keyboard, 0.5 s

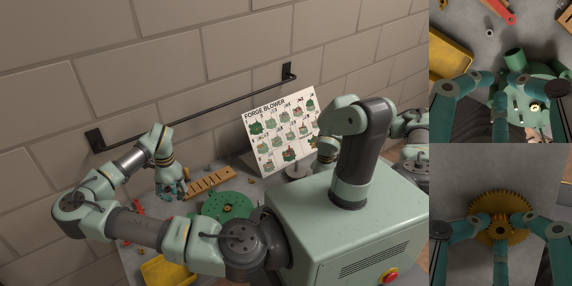R 347 851 798, 0 100 0, 1 0 -100, 27, tips 0 -22 147, 19 11 147, -18 11 147. L -203 678 646, 0 100 1, -11 -1 99, 19, tips 0 17 146, 15 -9 147, -15 -9 146. Base. Camera 876, -6 59 81, 100 10 0

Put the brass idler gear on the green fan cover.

R> a1 r10 x18 thumb 0 10 -3 index -7 -5 -5 middle 12 -6 -6
